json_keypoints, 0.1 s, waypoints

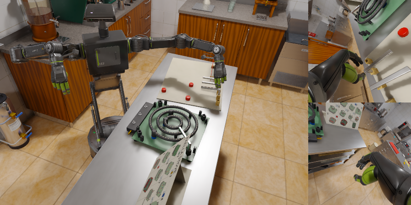R 440 -281 1167, 0 0 -100, 100 0 0, 24, tips 15 28 125, 23 66 125, 6 66 125, -10 40 66, -22 39 59. L 481 653 1034, 16 25 -95, -83 56 1, 29, tips 15 -25 124, 24 -68 126, 6 -69 125, -10 -40 66, -21 -39 60. Base. Camera 1520 -183 1948, -71 26 -65, 32 95 3
{"right": {"points": [440.2, -280.6, 1287.4, 418.5, -280.8, 1167.4, 462.1, -280.8, 1167.4], "thumb": [15.2, 27.5, 124.6], "index": [23.4, 66.1, 125.0], "middle": [6.3, 66.1, 125.1], "ring": [-9.7, 40.2, 65.7], "little": [-21.6, 39.3, 59.4]}, "left": {"points": [461.4, 622.9, 1148.3, 460.4, 666.6, 1033.9, 500.9, 639.5, 1033.6], "thumb": [14.9, -24.9, 124.4], "index": [23.6, -68.4, 125.8], "middle": [6.1, -68.6, 125.5], "ring": [-9.6, -40.2, 65.7], "little": [-21.3, -39.2, 59.7]}, "base": [0.0, 0.0, 0.000]}

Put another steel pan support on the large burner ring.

{"right": {"points": [440.0, -281.1, 1287.3, 417.8, -281.1, 1167.3, 462.4, -281.1, 1167.3], "thumb": [14.5, 27.2, 124.7], "index": [23.4, 66.2, 124.9], "ring": [-9.7, 40.2, 65.8], "little": [-21.4, 39.3, 59.4]}, "left": {"points": [463.2, 623.2, 1114.8, 461.4, 666.4, 1000.2, 502.2, 639.6, 999.9], "thumb": [15.1, -24.9, 124.5], "index": [23.0, -68.6, 125.7], "middle": [6.1, -68.7, 125.5], "little": [-21.1, -39.3, 59.8]}, "base": [0.2, -0.2, 0.000]}
